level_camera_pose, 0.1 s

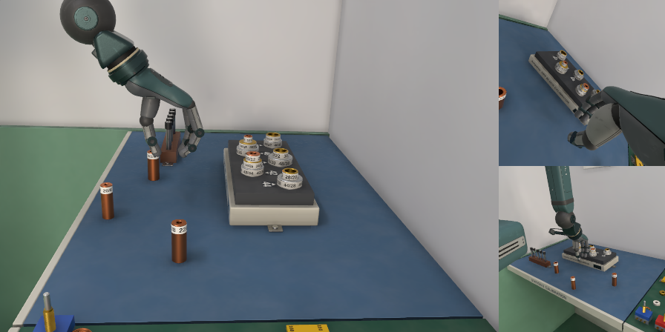R -122 241 736, 0 100 0, 97 0 23, 28, tips 15 25 125, 24 68 126, 7 68 125. Camera 356, 2 34 94, 100 -5 0
R469560434500600500597500523028t500500500i500500500m500500500

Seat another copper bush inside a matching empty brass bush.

R457562429500600500598500521028
